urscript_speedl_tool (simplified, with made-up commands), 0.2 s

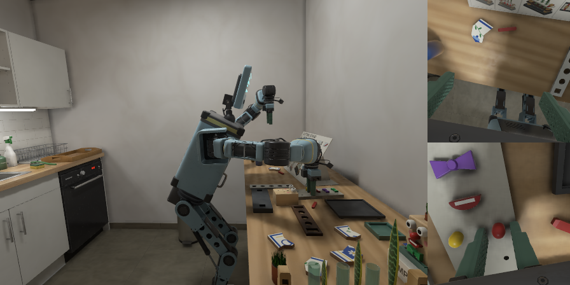R 458 421 1082, 0 100 -1, 1 -1 -100, 30. L 371 97 1540, 0 100 0, -11 0 -99, 110. Base. Camera 451, -1 14 99, 100 5 0

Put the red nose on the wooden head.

right: speedl(in_tool([0.000, 0.000, 0.003, 0.00, 0.00, 0.00]), a=5)
right: rq_move(255)
left: speedl(in_tool([0.000, 0.000, 0.000, 0.00, 0.00, 0.00]), a=5)
left: rq_move(0)
set_base([0.000, 0.000, 0.00])
